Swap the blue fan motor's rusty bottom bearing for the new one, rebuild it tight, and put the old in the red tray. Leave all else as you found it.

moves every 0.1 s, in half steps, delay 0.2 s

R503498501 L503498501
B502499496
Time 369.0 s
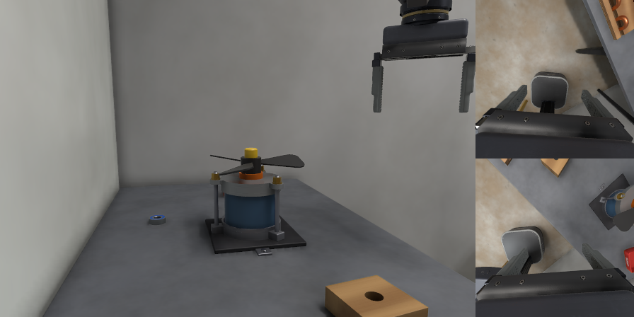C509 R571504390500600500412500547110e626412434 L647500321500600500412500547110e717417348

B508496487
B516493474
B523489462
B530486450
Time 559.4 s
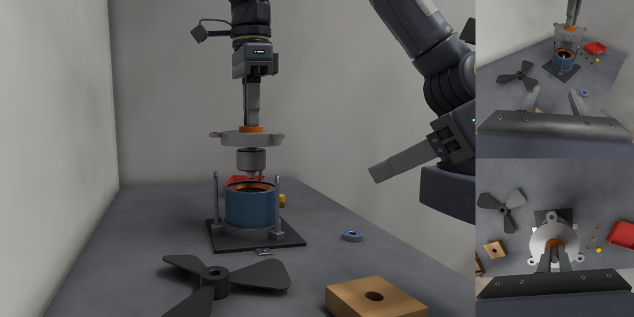C509 R505508404500600500480500598014e566423445 L544521357435553555565500576056e627441283

R503494501
R507494501
R529494496
R555494491
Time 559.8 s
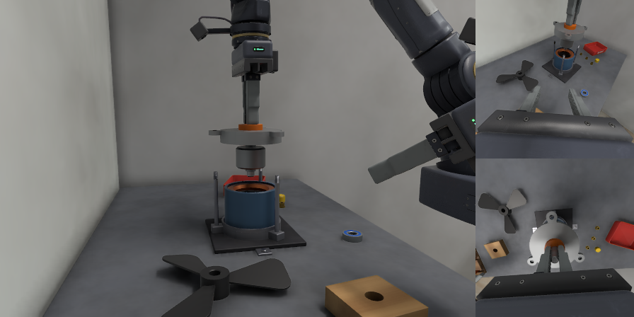C509 R505508404500600500480500598014e567423446 L544521357435553555565500576056e627441283

R571496488
R578496487
R577496485
R578496487
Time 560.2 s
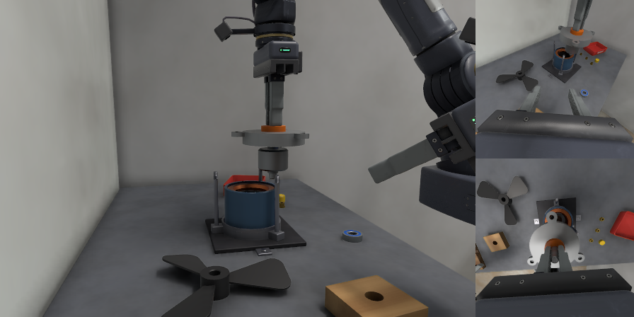C509 R519509401500600500480500598014e574419448 L544521357435553555565500576056e627441283

R578498487
R576498488
R577502485
R573510487
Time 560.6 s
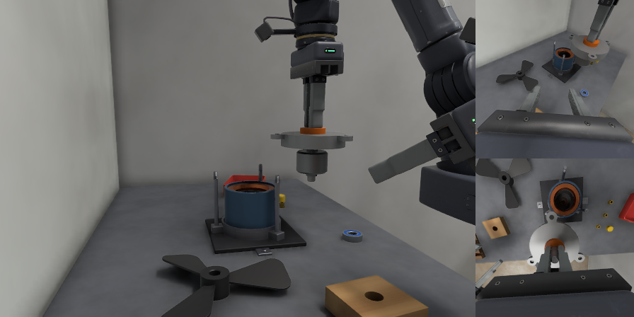C509 R536510399500600500480500598014e583415450 L544521357435553555565500576056e627441283

R561530490
R543548494
R525550497
R511540500
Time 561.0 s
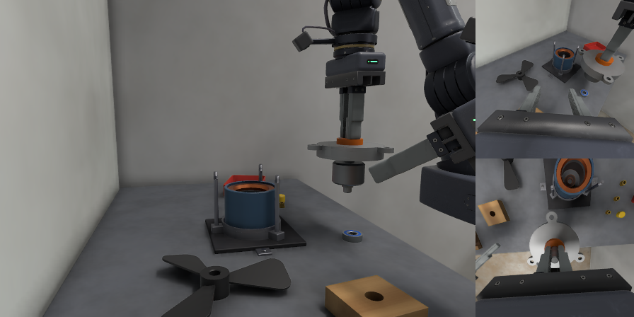C509 R548518396500600499480500598014e585414450 L544521357435553555565500576056e627441283

R503528501
R503522501
R503508501
hold
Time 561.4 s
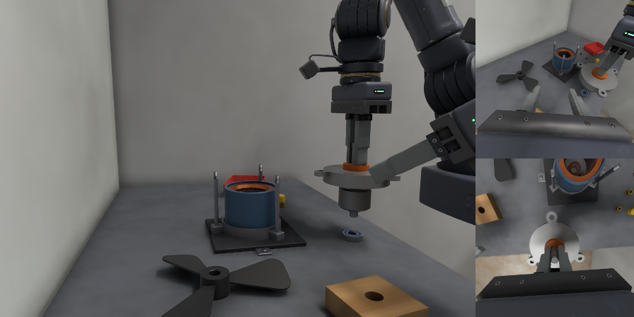C509 R549526396500600500480500598014e580416447 L544521357435553555565500576056e627441283

R502492499501502502500
hold
hold
R501502502
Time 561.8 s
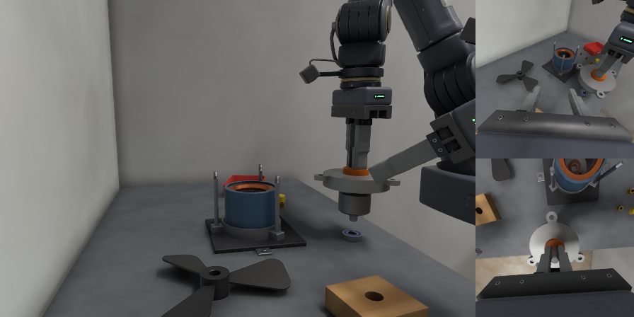C509 R549527396500600500481500598014e579416446 L544521357435553555565500576056e627441283

R501512502499498498500
R501514502
R501512502
R500508500502500499500
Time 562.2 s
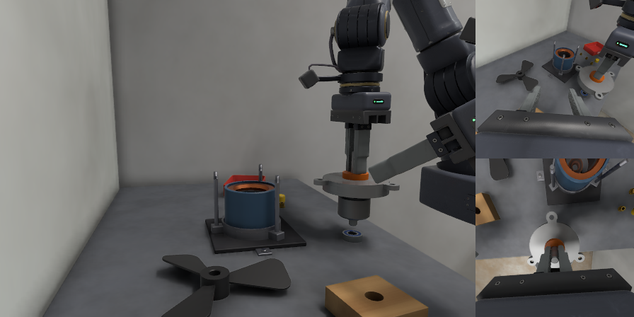C509 R549530396501600500480500598014e577417445 L544521357435553555565500576056e627441283

R502506499
R502504499
R503504501
R503504501
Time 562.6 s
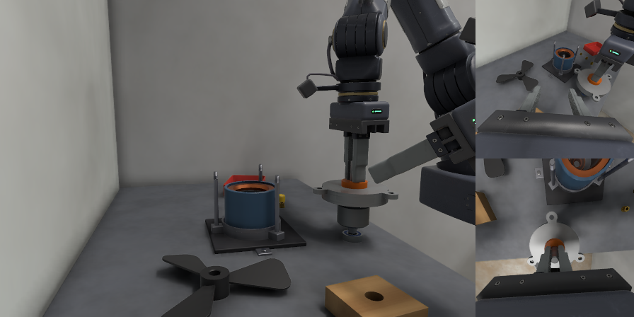C509 R549533396501600500480500598014e575418444 L544521357435553555565500576056e627441283

R503506501
hold
hold
R503508501
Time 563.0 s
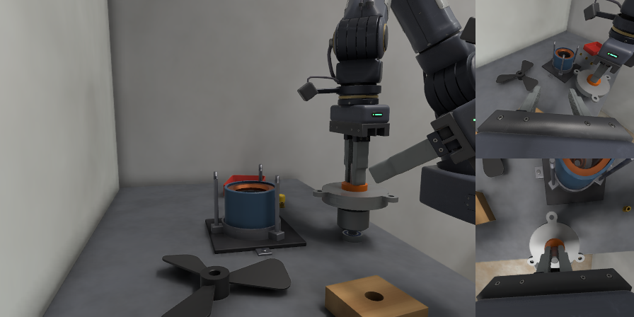C509 R549534396501600500480500598014e574418443 L544521357435553555565500576056e627441283

R503514501
R503516501
R502518504
R502522504
R503522503
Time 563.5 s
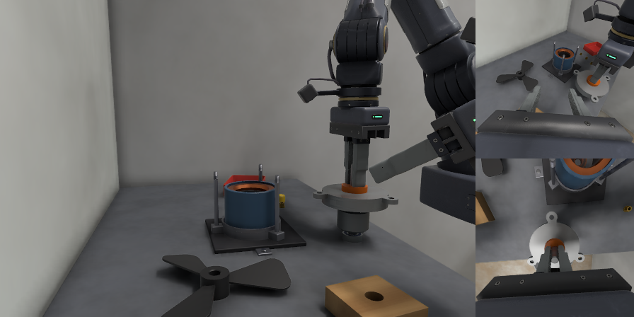C509 R549535396501600501480499598014e573418442 L545521357435553555565500576056e627441283

R503526503
R502530504
hold
hold
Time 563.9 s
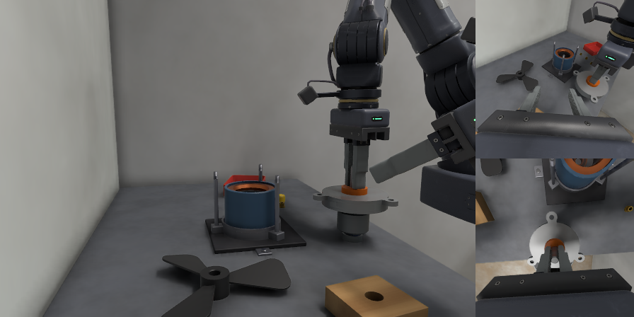C509 R549535396501600500480500598014e573418442 L545521357435553555565500576056e627441283

R502524504
R503516503
R503510503
R503502503
hold
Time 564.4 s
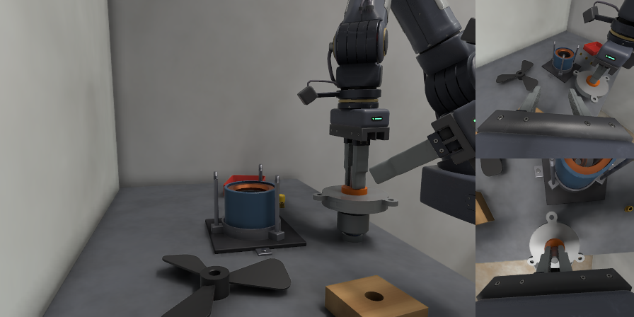C509 R549535396501600500480500598014e573419443 L545521357435553555565500576056e627441283

hold
R503494501500500500500
hold
hold
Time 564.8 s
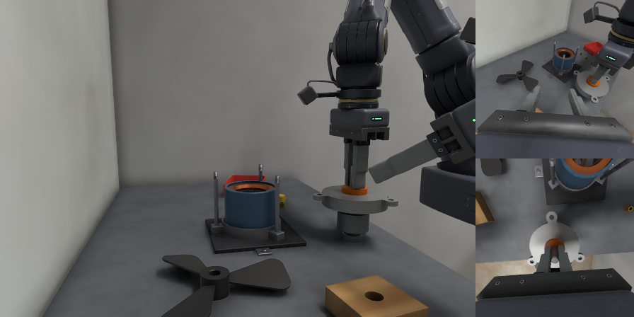C509 R549535396501600500480500598014e574418443 L544521357435553555565500576056e627441283

hold
R502498499500500500527
hold
hold
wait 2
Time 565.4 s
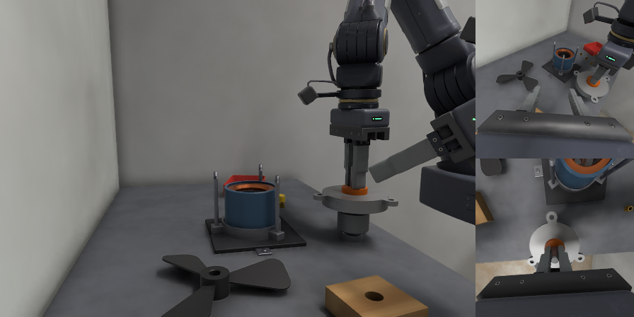C509 R549535396501600500480500598014e574418442 L544521357435553555565500576056e627441283

hold
hold
hold
hold
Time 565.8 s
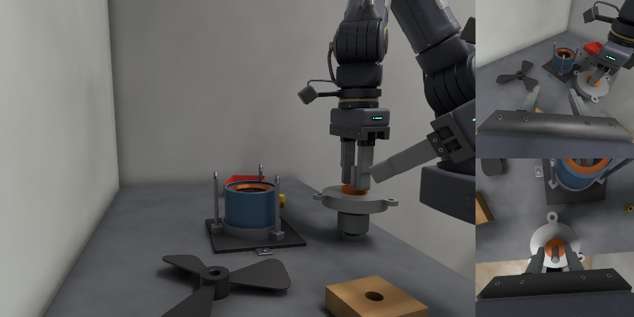C509 R549535396501600500480500598041e574418443 L544521357435553555565500576056e627441283

hold
R501478502500500500540
R499456503500500500540
R483446506498500501540
R460448509500500500540
R433464512500500500540
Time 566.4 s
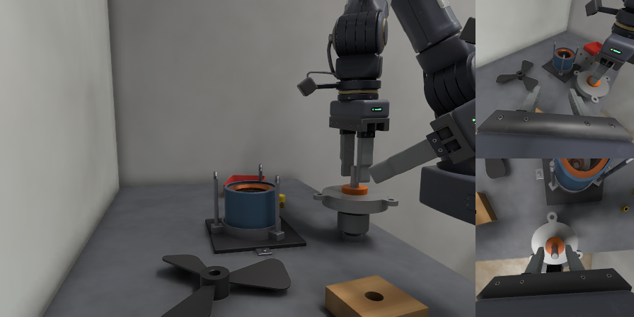C509 R549529396501600500480500598056e578416446 L544521357435553555565500576056e627441283

R413488517500500500532
R407500518
R405500518
R405500518
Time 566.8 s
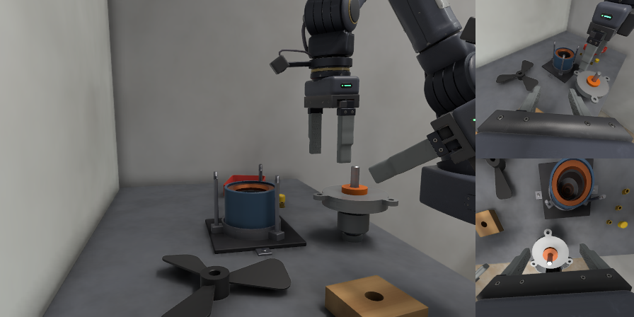C509 R532523399501600500480500598110e573419446 L544521357435553555565500576056e627441283

R410502519
R421510516
R435520512
R464528507
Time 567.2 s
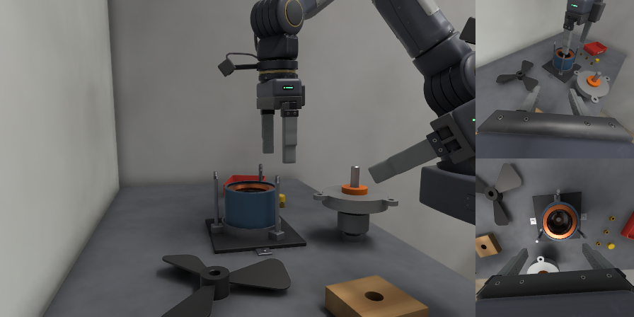C509 R512523403501600500480500598110e563425444 L544521357435553555565500576056e627441283

R490530502
R502528499
R504524500
R503512501499500503500
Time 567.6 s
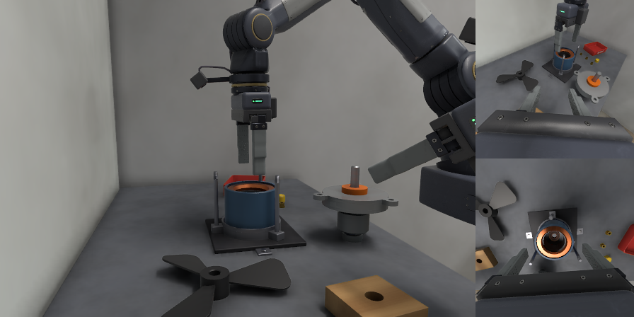C509 R505530404501600500480500598110e558429442 L544521357435553555565500576056e627441283

hold
hold
hold
R502514499
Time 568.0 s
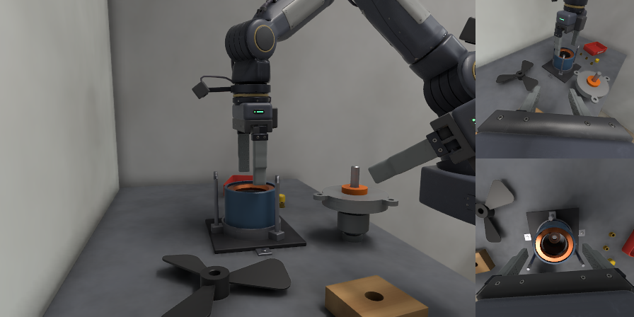C509 R505532404500600500480500598110e558430442 L544521357435553555565500576056e627441283

R502528499502500499500
R502530499
R502522499
R503516501
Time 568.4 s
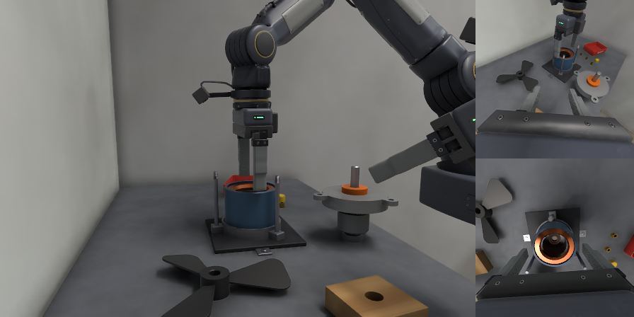C509 R505536404500600500480500598110e556432441 L544521357435553555565500576056e627441283

R503512501
R503514501
R502512499
R502506499
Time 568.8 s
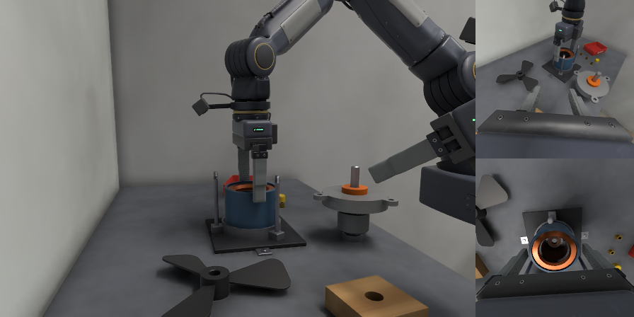C509 R505540404500600500480500598110e554433440 L544521357435553555565500576056e627441283

hold
hold
R501498502500500500460
R501498502500500500460
R502498499500500500460
